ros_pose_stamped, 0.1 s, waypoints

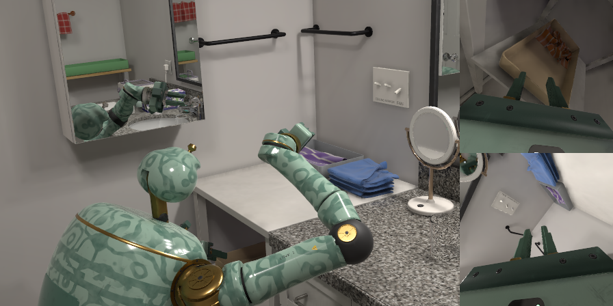R 653 -91 1096, 89 44 -16, -39 52 -75, 21. L 618 287 641, 86 -4 -51, 18 -91 38, 42. Base. Camera -420 -1129 1508, 60 75 -28, 77 -63 -7
right_pose: {position: {x: 0.6533, y: -0.0914, z: 1.0959}, orientation: {x: -0.469, y: 0.600, z: -0.133, w: 0.634}}
right_gripper: {position: 0.0210}
left_pose: {position: {x: 0.6175, y: 0.2871, z: 0.6406}, orientation: {x: 0.851, y: 0.173, z: 0.481, w: 0.124}}
left_gripper: {position: 0.0423}
base: {forward: 0.0000, left: 0.0000, turn_left: 0.000}

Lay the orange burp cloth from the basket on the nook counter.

right_pose: {position: {x: 0.6532, y: -0.0921, z: 1.0962}, orientation: {x: -0.470, y: 0.602, z: -0.136, w: 0.631}}
left_pose: {position: {x: 0.6201, y: 0.2874, z: 0.6393}, orientation: {x: 0.851, y: 0.173, z: 0.481, w: 0.124}}
base: {forward: -0.0008, left: 0.0001, turn_left: -0.001}
